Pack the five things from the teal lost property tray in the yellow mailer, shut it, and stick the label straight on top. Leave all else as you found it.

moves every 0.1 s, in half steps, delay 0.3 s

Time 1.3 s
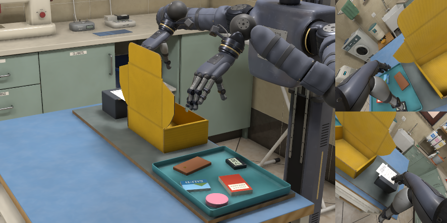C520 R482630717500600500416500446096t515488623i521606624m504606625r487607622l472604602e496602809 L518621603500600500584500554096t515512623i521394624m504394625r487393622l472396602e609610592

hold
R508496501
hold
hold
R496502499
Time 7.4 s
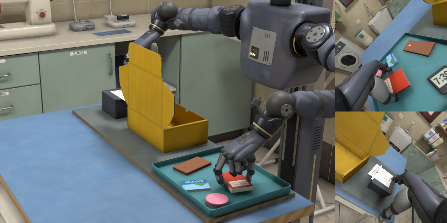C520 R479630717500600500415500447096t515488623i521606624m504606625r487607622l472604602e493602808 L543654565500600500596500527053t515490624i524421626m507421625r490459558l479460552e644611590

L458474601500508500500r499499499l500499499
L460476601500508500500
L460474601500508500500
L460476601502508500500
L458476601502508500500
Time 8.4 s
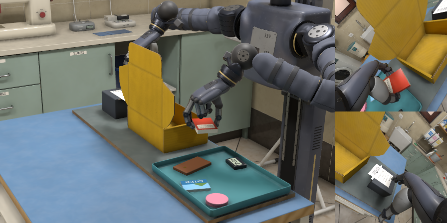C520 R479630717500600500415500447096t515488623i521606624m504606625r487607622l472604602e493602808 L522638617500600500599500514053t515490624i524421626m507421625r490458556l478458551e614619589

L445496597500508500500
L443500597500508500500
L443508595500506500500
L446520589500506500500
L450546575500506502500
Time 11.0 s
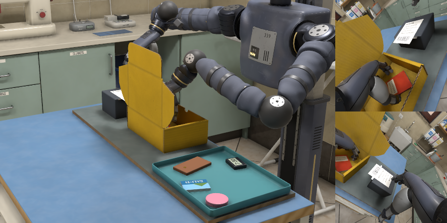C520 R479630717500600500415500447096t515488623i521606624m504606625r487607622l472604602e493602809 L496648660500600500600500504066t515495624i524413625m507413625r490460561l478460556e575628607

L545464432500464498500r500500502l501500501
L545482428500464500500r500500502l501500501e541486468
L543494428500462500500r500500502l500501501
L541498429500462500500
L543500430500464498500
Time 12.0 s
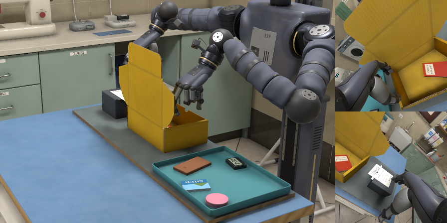C520 R479630717500600500415500447096t515488623i521606624m504606625r487607622l472604602e493602808 L518636625499600500577501564066t515494624i524413625m507413625r490459566l479461560e594619593

L523508427500462500500e535474485
L515510425500462500500e530484488
L507512424500464500500e517496496
L502514423498464500500e510500498
L495520424498462500500
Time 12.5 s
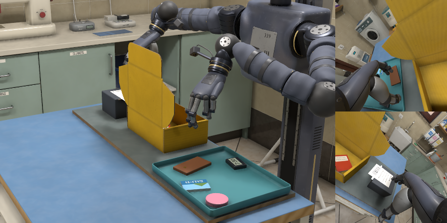C520 R479630717500600500415500447096t515488623i521606624m504606625r487607622l472604602e493602808 L525638605500600501551499586066t515494624i524413625m507413625r490460566l479461560e605614589

L489522424500462500500
L485522423500462500500
L483522423498464500500
L485522423498464500500
L485524423500462500500
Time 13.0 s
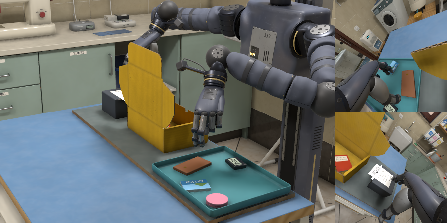C520 R479630717500600500415500447096t515488623i521606624m504606625r487607622l472604602e493602808 L523644584500600501518499598066t515494624i524413625m507413625r490460566l479461560e604615589

L483526423500462500500
L485532427498466500500
L490540448498476500500
L492542471498486502500
L498528488498492502500
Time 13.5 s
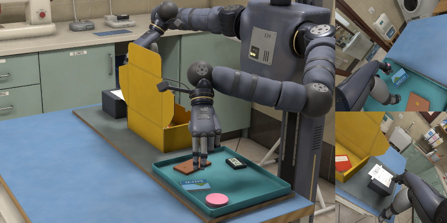C520 R479630717500600500415500447096t515488623i521606624m504606625r487607622l472604602e493602808 L519651564501600501485499599066t515494624i524413625m507413625r490460566l479461560e596616592

hold
hold
hold
L500516500t500496500i500504500m500504500e502498498
L500530500t500495500i500505500m500505500
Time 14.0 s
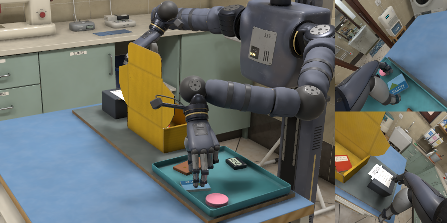C520 R479630717500600500415500447096t515488623i521606624m504606625r487607622l472604602e493602808 L518656561500600500480500598066t515494624i524413625m507413625r490460566l479461560e594618593

L500530500t500495500i500505500m500505500
L500524502t500495500i500505500m500505500
Lt500496500i500505500m500505500
L500504500t500496500i500505500m500505500
Lt500496500i500505500m500505500
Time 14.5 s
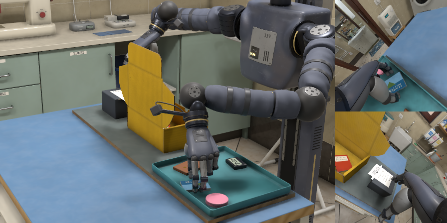C520 R479630717500600500415500447096t515488623i521606624m504606625r487607622l472604602e493602808 L518662561500600500480500598054t515488624i524419625m507419625r490460566l479461560e594620593

Lt500496500i500505500m500505500
Lt500495500i500505500m500505500
Lt500500499i500502500m500499500
Lt500495500m500501500l500500499
Lt501490499i499503499m500503499r500499498l500500498
Lt501487499i499505499m500505499r500500497l500500497
Lr500500497
Lt501487499i500507499m499506499r500500497l501499497
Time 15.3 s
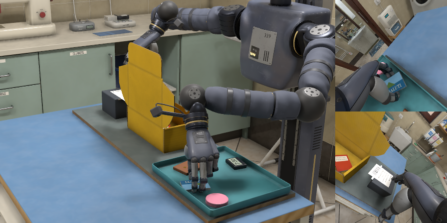C520 R479630717500600500415500447096t515488623i521606624m504606625r487607622l472604602e493602808 L518662561500600499480500598047t515486624i524424625m507424625r490460565l479461559e594620593

Lr500500497
L502502500r500500497l501499498
L502486500r500500497l500500498
L502466502500502500500
L503440519500508500500r500499497l500500498
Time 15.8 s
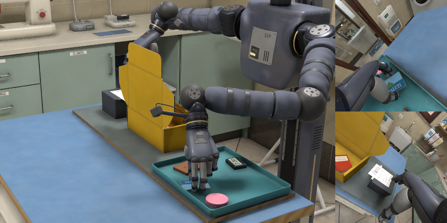C520 R479630717500600500415500447096t515488623i521606624m504606625r487607622l472604602e493602808 L518662562500600500480500598045t515485624i524425625m506425625r490460561l479460555e594620593

L508424542500514500500
L514432569500522500500
L519454588500528500500t500488498r500499499l500499499
L520468596500532498500e526490490
L520468598500534498500e522470487
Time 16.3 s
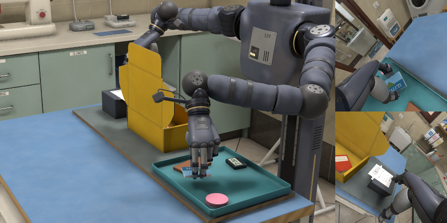C520 R479630717500600500415500447096t515488623i521606624m504606625r487607622l472604602e493602808 L520648570500600500490500600045t515485625i524425625m506425625r490459557l479460552e597616591

L518468598502534498500r499499499l500499499e519452485
L515468599502532500500e512442486
L507472600502534500500e495438493
L497476603502534498500e482438497
Re500500500 L482482603502536498500e465442507
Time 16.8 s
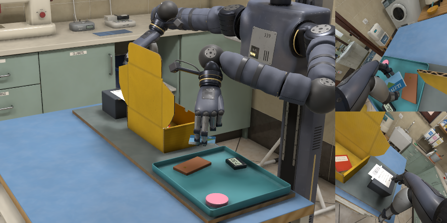C520 R479630717500600500415500447096t515488623i521606624m504606625r487607622l472604602e493602808 L525639596500600499520501598045t515485624i524425625m506425625r490458556l478458551e602607588

Re500500500 L469488598502536500500e452448513
L457494595500534500500e442456520
L452498592500532500500
L446508587502532500500
L448524579502530500500
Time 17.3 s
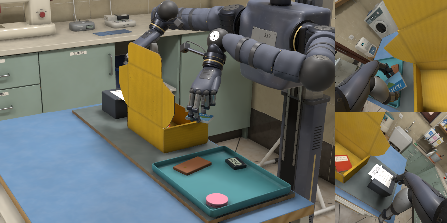C520 R479630717500600500415500447096t515488623i521606624m504606625r487607622l472604602e493602808 L519635622500600499550501586045t515485624i524425625m506425625r490458556l478458551e592593590

L459554556500522500500
L471582532500514500500e473540516
L482598509e491544507
L492598499e499548504
L496572497e502538502
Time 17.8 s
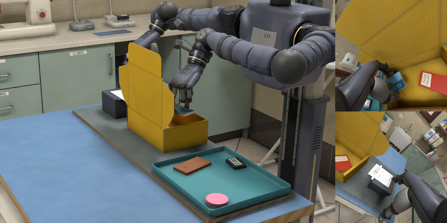C520 R479630717500600500415500447096t515488623i521606624m504606625r487607622l472604602e493602808 L507646640501600500569500573045t515485624i524425625m506425625r490458556l478458551e578598597

L498540500e502520500
L500516500
hold
hold
hold
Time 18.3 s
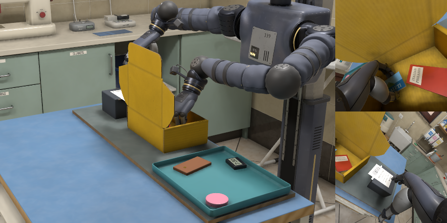C520 R479630717500600500415500447096t515488623i521606624m504606625r487607622l472604602e493602808 L506662640500600500569500572045t515485624i524425625m506425625r490458556l478458551e577606598

hold
L500500500t500491499i499505499m500505499r500499500
L500504500t500497500i500502500m500502500r500499500
Lt500501500i500499500m500499500r500501500
Lt500502500i500498500m500498500r500501500
L502498500t500503500i500496500m500496500
L502490500t500504500i500495500m500495500
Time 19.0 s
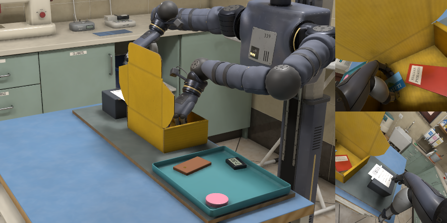C520 R479630717500600500415500447096t515488623i521606624m504606625r487607622l472604602e493602808 L506662640500600500569500572046t515487624i524425625m506425625r490457556l478458551e577606598

L502468500t500510500i500487500m500486500r500501502l500502503
L504444501t500507500m500489500r500501506l501503505
L513422496500496500500r500501505l500501503
L520410485500490500500l501502503e512450490
L529418466500478500500r500499504l501501503
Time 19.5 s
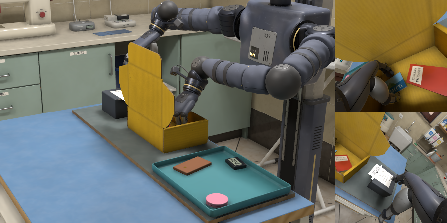C520 R479630717500600500415500447096t515488623i521606624m504606625r487607622l472604602e493602808 L506656640500600500569500572068t514496624i524412625m506412625r490459558l478460553e578603598

L538436451500470500500
L541462442500466498500e535460483
L540480439500464498500r500500502l500500502e539450482
L539492441500464500500e539456486
L539500441500464500500r500501501e538466488
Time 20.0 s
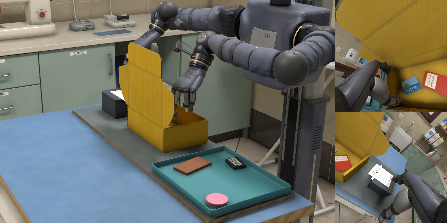C520 R479630717500600500415500447096t515488623i521606624m504606625r487607622l472604602e493602808 L515638630500600500553500585071t514497624i524410625m506410625r490459564l479461558e584592594

L541506442500464500500r500501501e536472491
L541508444500464498500e536478489
L544512448500464498500e534482491
L544516450498464500500e531482493
L545520454498464500500e529484494
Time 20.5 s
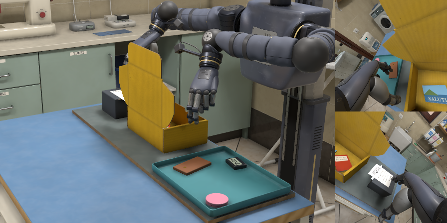C520 R479630717500600500415500447096t515488623i521606624m504606625r487607622l472604602e493602808 L525638615500600500521500598071t514497624i524410625m506410625r490460566l478461559e595583590

L547524457500464500500e529500492
L549528459500466500500e532512491
L553532459500466498500e531506493
L552538461500464498500e531500493
L548542465500466500500e523508495
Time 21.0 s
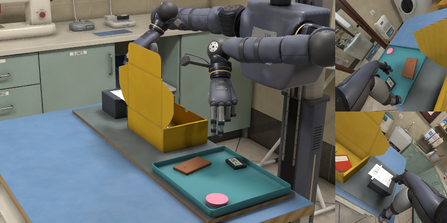C520 R479630717500600500415500447096t515488623i521606624m504606625r487607622l472604602e493602808 L538643602499600500488500599071t514497624i524410625m506410625r490460566l478461559e604582588

L536548475500476500500
L520546485500486500500
L509528495
L502510500
hold
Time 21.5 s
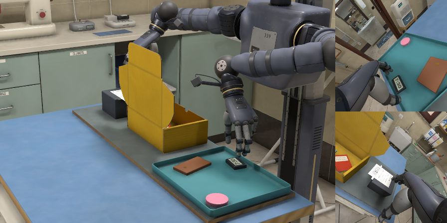C520 R479630717500600500415500447096t515488623i521606624m504606625r487607622l472604602e493602808 L549655594500600500464499593071t514497624i524410625m506410625r490460566l478461559e610585586

hold
L496514497t501496500i500505500m500504500
L494530497t501495500m500505500
L496532499t500495500i500505500m500505500
L500524500t500495500i500505500m500505500
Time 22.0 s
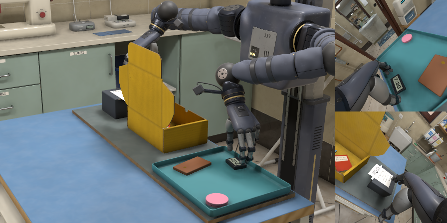C520 R479630717500600500415500447096t515488623i521606624m504606625r487607622l472604602e493602808 L549656594500600500463500593071t514496624i524410625m506410625r490460566l478461559e609586586

Lt500495500i500505500m500505500
Lt500495500i500505500m500505500
Lt500496500i500505500m500505500
L500504500t500496500i500505500m500505500
Lt500501500i500499500m500505500
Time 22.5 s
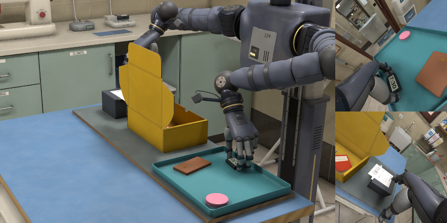C520 R479630717500600500415500447096t515488623i521606624m504606625r487607622l472604602e493602808 L548662594500600500463500593054t515488624i524419625m506418625r490460566l478461559e608588586

Lt500497500i500501500m500501500
Lt501492500i500503500m500502500r500500498l501499498
Lt501486499i499506500m500504500r500500497
Lm500504499r500500497l501500497
Li499507499m500506499r500500497l501500497
Lm500507499r500500497
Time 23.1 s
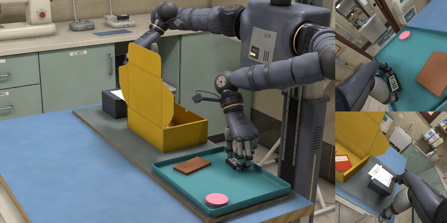C520 R479630717500600500415500447096t515488623i521606624m504606625r487607622l472604602e493602808 L548662594500600500463500593051t515487625i524421626m506421625r490460564l479460558e608588586

Lr500500497l500500498
L500500500m500506499r500500497l500500498
L500486500
L498464502500502500500r500499497l500499498
L490436513500512500500e501468504
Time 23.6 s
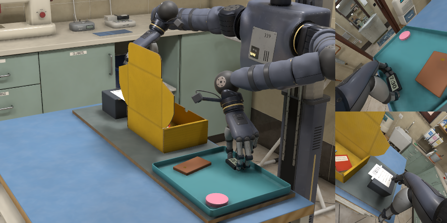C520 R479630717500600500415500447096t515488623i521606624m504606625r487607622l472604602e493602808 L548662594500600500463500593050t515487625i524421625m506421625r490460560l479461554e608588586

L480422525500522500500e495458507
L471434534500530500500r500499499l500499499
L468458540500536500500
L465472541500538500500
L463474541500538500500r499499499l500499499
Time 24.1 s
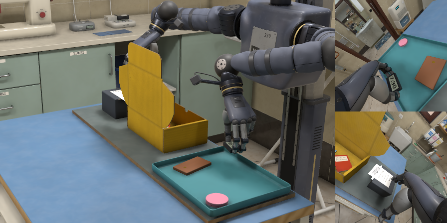C520 R479630717500600500415500447096t515488623i521606624m504606625r487607622l472604602e493602808 L544646600500600500480500598050t515487625i524421625m506421625r490459557l478459552e608581587

L463476541500538500500
L463478543500538500500
L463482543500538500500e480482509
L463484543500538500500
L463486543500536500500
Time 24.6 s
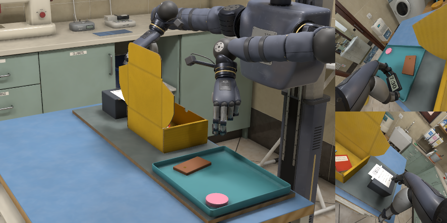C520 R479630717500600500415500447096t515488623i521606624m504606625r487607622l472604602e493602808 L535640610500600500512500599050t515487625i524421625m506421625r490458556l478458551e602577589

L463488543502536500500
L463490545502538500500
L463494545500538502500
L461496545500538502500e476492511
L461500545500538500500
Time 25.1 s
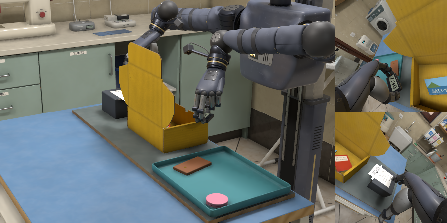C520 R479630717500600500415500447096t515488623i521606624m504606625r487607622l472604602e493602808 L525637621501600500546500589050t515487625i524421625m506421625r490458556l478458551e596574592

L461506547500536500500
L459516546502536500500
L457532542502538500500
L458554538502536502500e466526511
L466580525500526502500
